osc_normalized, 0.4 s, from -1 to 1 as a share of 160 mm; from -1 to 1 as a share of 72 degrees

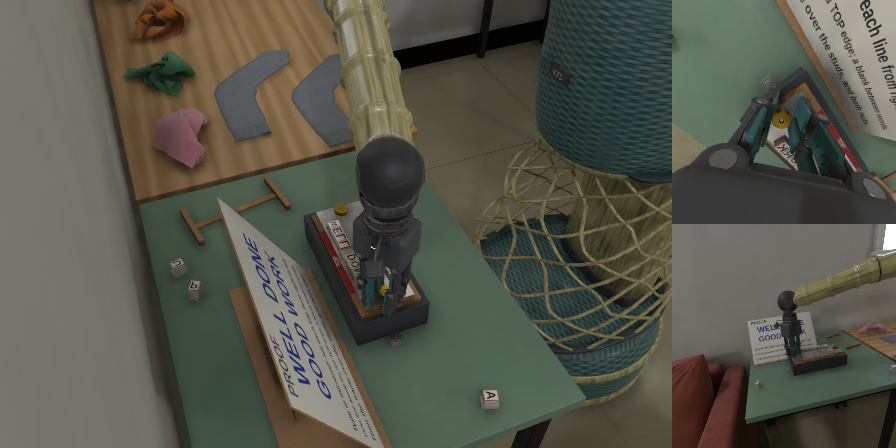R 710 320 86, 0 0 -100, 59 -81 0, 24. Camera 973 863 822, -24 -67 -70, -94 35 -2

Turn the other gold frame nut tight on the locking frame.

[0.011, -0.019, -0.001, 0.002, 0.002, -0.270, 0.67]
